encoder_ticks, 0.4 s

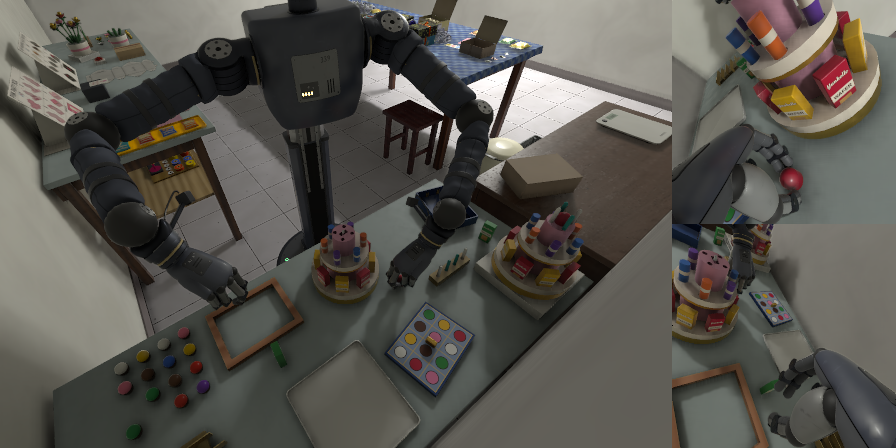R joints 67 70 -73 91 105 -56 -40, 541 -350 194, 0 0 -100, 61 79 0, 24, tips 15 27 125, 24 67 125, 6 66 125, -10 40 66, -22 39 59. L joints 58 30 -83 76 91 -45 -44, 547 64 22, 0 1 -100, -22 98 1, 29, tips 15 -25 124, 23 -69 125, 6 -69 125, -10 -41 66, -22 -39 59. Torso joints 760. Base. Camera 936 -235 740, -66 21 -73, 35 94 -5
2811,2847,1221,3085,3245,1415,1590,24,15,27,125,24,67,125,6,66,125,-10,40,66,-22,39,59,2712,2390,1108,2908,3079,1535,1551,29,15,-25,124,23,-69,125,6,-69,125,-10,-41,66,-22,-39,59,760,0,0,2048

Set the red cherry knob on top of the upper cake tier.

2811,2847,1221,3085,3246,1415,1590,24,15,27,124,23,67,125,6,66,125,-10,40,66,-22,40,59,2707,2386,1108,2901,3079,1538,1545,19,15,-29,124,23,-64,125,6,-63,125,-10,-41,65,-21,-39,59,760,0,0,2048
